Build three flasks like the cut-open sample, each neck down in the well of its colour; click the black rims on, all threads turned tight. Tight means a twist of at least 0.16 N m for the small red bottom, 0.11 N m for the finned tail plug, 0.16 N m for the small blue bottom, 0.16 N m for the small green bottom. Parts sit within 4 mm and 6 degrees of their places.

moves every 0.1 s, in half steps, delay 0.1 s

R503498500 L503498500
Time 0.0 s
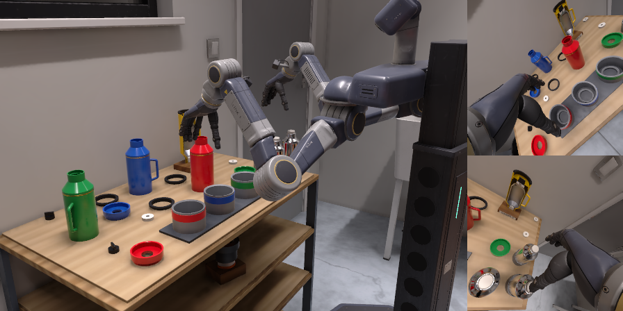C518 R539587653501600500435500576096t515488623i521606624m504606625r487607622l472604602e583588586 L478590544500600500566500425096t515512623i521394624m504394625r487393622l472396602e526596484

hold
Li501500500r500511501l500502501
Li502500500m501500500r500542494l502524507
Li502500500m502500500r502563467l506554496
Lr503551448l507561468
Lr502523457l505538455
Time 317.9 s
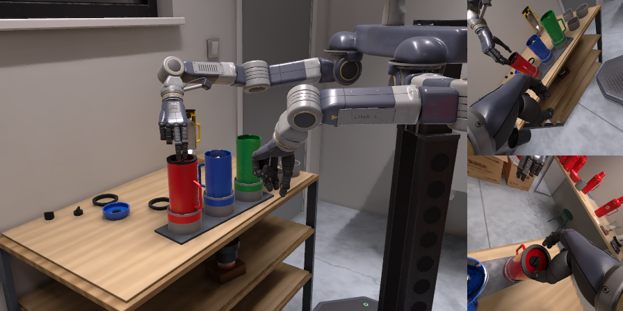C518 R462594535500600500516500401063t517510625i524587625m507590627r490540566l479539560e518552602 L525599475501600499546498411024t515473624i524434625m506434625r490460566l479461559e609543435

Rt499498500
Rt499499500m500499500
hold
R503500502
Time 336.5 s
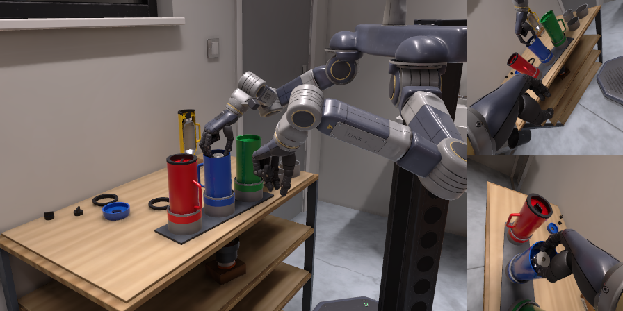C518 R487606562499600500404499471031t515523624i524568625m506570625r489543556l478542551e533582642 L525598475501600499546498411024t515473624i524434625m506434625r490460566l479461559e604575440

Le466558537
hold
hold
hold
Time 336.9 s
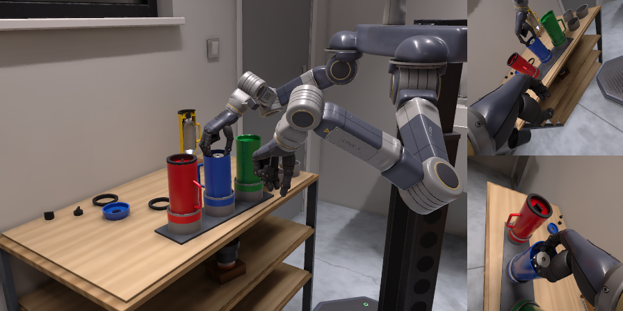C518 R487606562499600500404499471031t515523624i524568625m506570625r489543556l478542551e533582642 L525599475501600499546498411024t515473624i524434625m506434625r490460566l479461559e598586447

Rt502513497 L507500473502490501500t500502500i500497500m500497500
R500496503t501506499i499497499m500497499 L512502445503478502500t500511500i500489500m500489500
R503468502t500499500i500501500m500501500 L516504426503472502500t500519500i500481500m500481500
R505440506t499498500i500502500m500502500e481466499 L520502416502470501500t500521500i500480500m500480500
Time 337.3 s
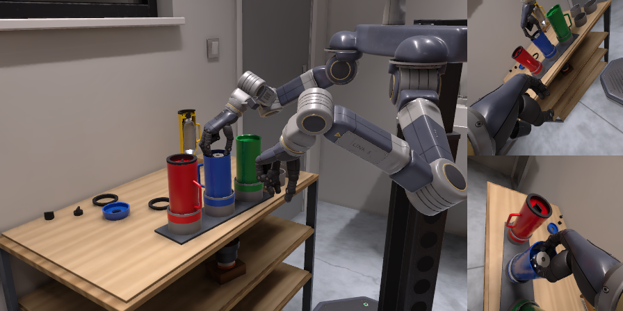C518 R487605563499600500404499471032t516522624i524568625m506570625r489543556l478542551e532582642 L526599467500600500556500417037t515479624i524427625m506427625r490460566l479461559e602587447

R518442537498494503500t499497500i500503500m500503500e504478532 L523500413500468500500
R529458572497488505500t500497500i500504500m500504500e537502568 L520498416499468502500
R534468593496484502500t500497500i500504500e555510578 L522494425497468500500
R532472594498484499500i500505500r500500503l500499501e558508573 L520494431497470498500
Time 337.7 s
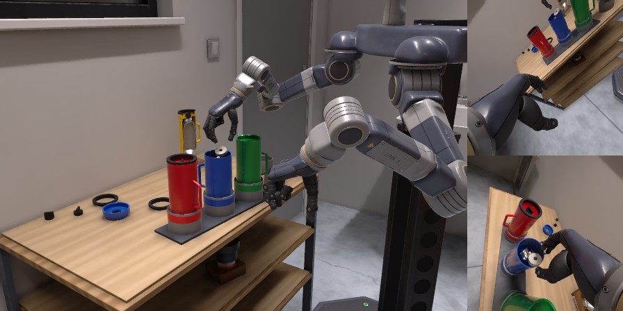C518 R491594573497600498406496466039t515519624i524572625m506574625r489543556l478542551e535578649 L530600447500600501574501433071t515497624i524410625m506410625r490460566l479461559e610588446

R526478580503484495500m500501500r500499504l501498505 L515494444497474498500
R519482563506486495500r500498507l500499504 L509496460497478498500
R511490537r500499504l501499506 L505498479498488499500
R504496512r500500503
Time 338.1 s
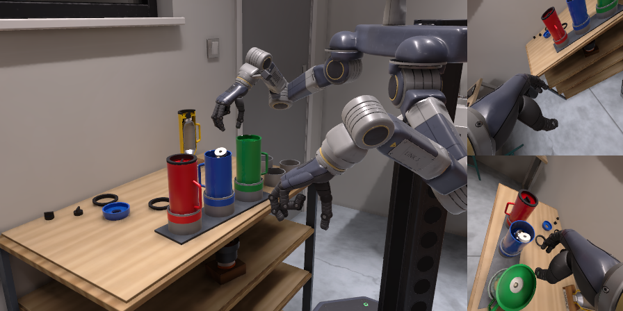C518 R496590589499600500410499456043t515518624i524576625m506575625r490541562l478540555e546579662 L533599436501600500585499448072t515497624i524410625m506410625r490460566l479461559e613586445

R502498501501500498500r500500502l501499504
Rr500500502l500500502
R502500501
Rr500499501
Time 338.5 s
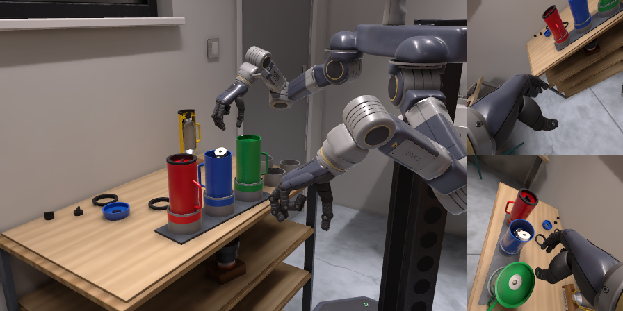C518 R496589589500600500410500456044t515517624i524576625m506576625r490541565l478539559e546579663 L533599435501600499585499448072t515497624i524410625m506410625r490460566l479461559e614586445

hold
Rr500499501 L502498504
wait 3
B500501499
B500503495
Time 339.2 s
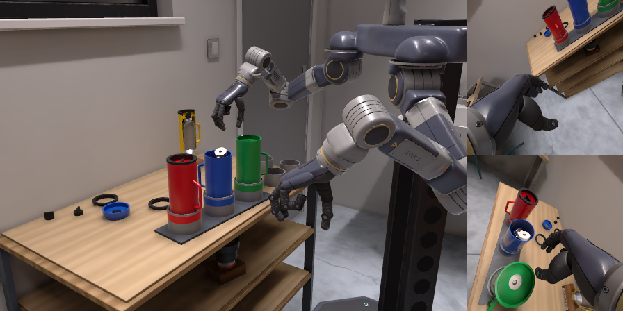C518 R496590589500600500410500456044t515517624i524576625m506576625r490540566l478539559e546579663 L533598436501600499585499448072t515497624i524410625m506410625r490460566l479461559e614586445

B499507488
B499510482
B499514477
B498517471
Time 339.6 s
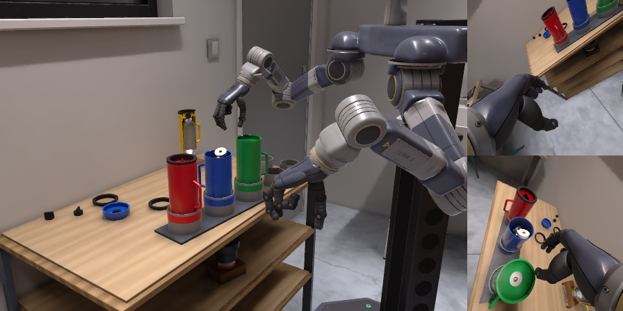C518 R498590591500600500409500459044t515517624i524576625m506576625r490540566l478539559e550579663 L530598437501600499584498445072t515497624i524410625m506410625r490460566l479461559e610586443

L500500500 B498520465
B498523460
B498526455
B497529450
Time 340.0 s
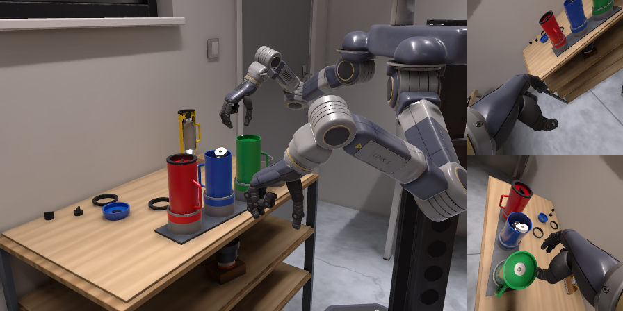C518 R503589594500600500406500467044t515517624i524576625m506576625r490540566l478539559e563579661 L521598438501600499578499438072t515497624i524410625m506410625r490460566l479461559e600586436

B497532446
B497535442
B498537437
B498539433
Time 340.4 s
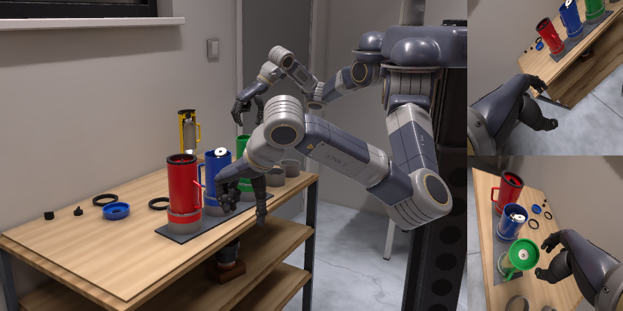C518 R514590601500600500401500485044t515517624i524576625m506576625r490540566l478539559e583579656 L502598443501600499566498425072t515497624i524410625m506410625r490460566l479461559e582586428

B498541430
B497543427
B497544424
B498545422
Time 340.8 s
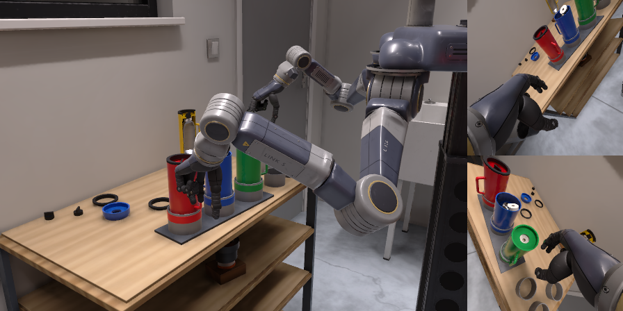C518 R527590605500600500400500506044t515517624i524576625m506576625r490540566l478539559e607579644 L482599454501600499548498412072t515497624i524410625m506410625r490460566l479461559e556586422

B498547420
B498548419
B497548418
B497548417
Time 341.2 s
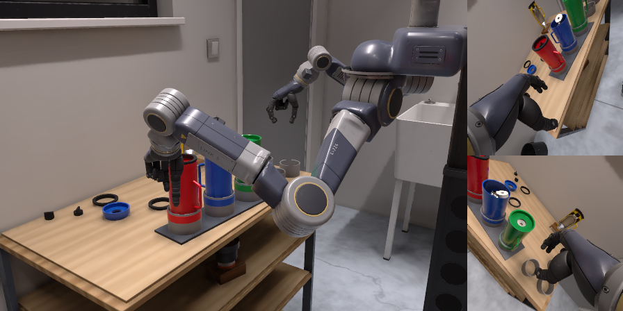C518 R544590607500600500405500531044t515517624i524576625m506576625r490540566l478539559e631579625 L463598471500600499525498403072t515497624i524410625m506410625r490460566l479461559e527586422

B498548417
B498548417
B498548418
B497547419
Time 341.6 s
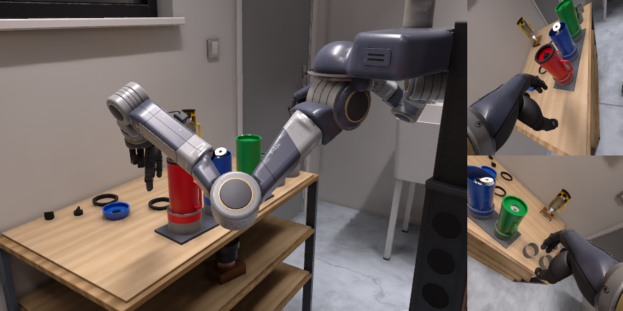C518 R561589604500600500416500554044t515517624i524576625m506576625r490540566l478539559e650579599 L448598494500600499499499400072t515497624i524410625m506410625r490460566l479461559e497586430

B497546421
B497545423
B498544425
B498542428
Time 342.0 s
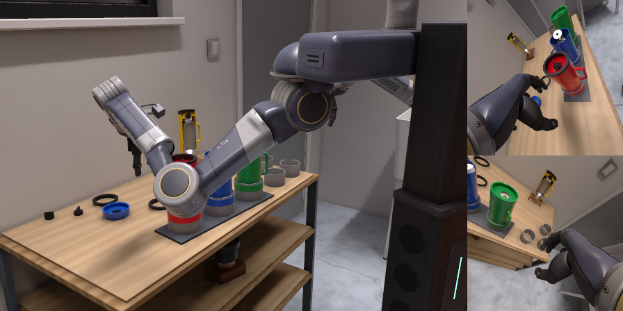C518 R576589597500600500432500573044t515517624i524576625m506576625r490540566l478539559e661579570 L440598518500600499474499403072t515497624i524410625m506410625r490460566l479461559e472586444

B498540431
B497538435
B497536439
B498534443
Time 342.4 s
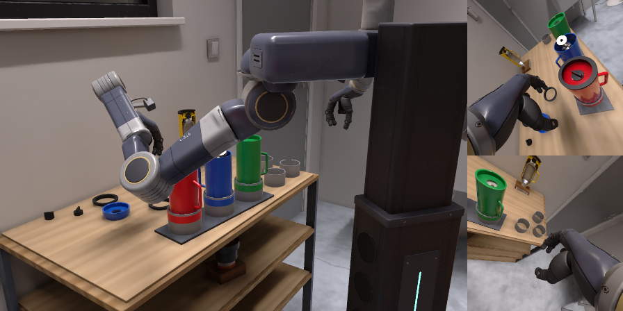C518 R587590588500600500449500586044t515517624i524576625m506576625r490540566l478539559e665579544 L437599541499600499454498411072t515497624i524410625m506410625r490460566l479461559e453586462

B498531447
B498528452
B498525457
B498522462
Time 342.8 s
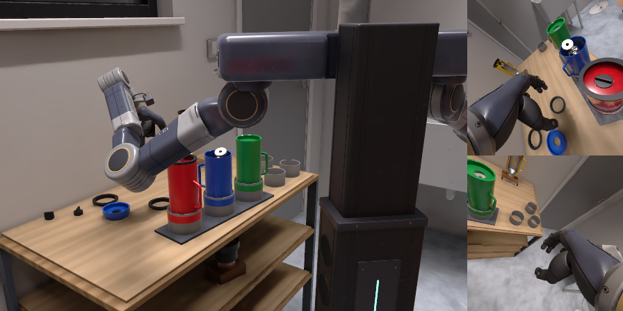C518 R595589580500600500464500593044t515517624i524576625m506576625r490540566l478539559e664579524 L439599558499600499440499420072t515497624i524410625m506410625r490460566l479461559e441586477

B498519467
B498516473
B498512479
B499508485
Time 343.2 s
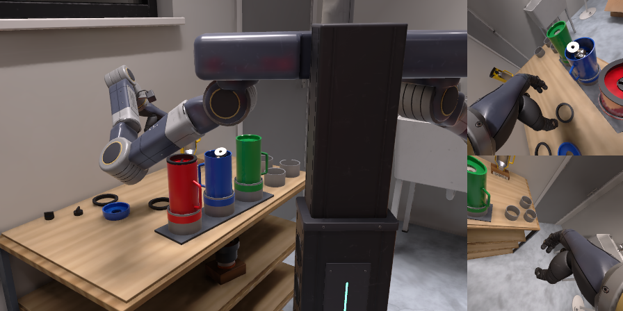C518 R598590575500600500474500596044t515517624i524576625m506576625r490540566l478539559e661579511 L441599568499600499433499426072t515497624i524410625m506410625r490460566l479461559e435586488

B500505491
B500503496
hold
hold
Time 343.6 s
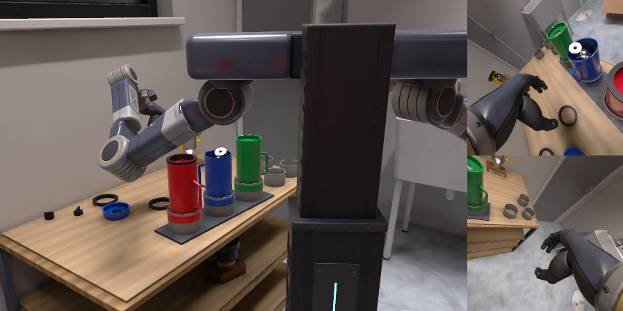C518 R600590572500600500478500597044t515517624i524576625m506576625r490540566l478539559e660579507 L442599572499600499430498429072t515497624i524410625m506410625r490460566l479461559e433586492

hold
hold
hold
L532498493507502500500t500490500i500509500m500508500
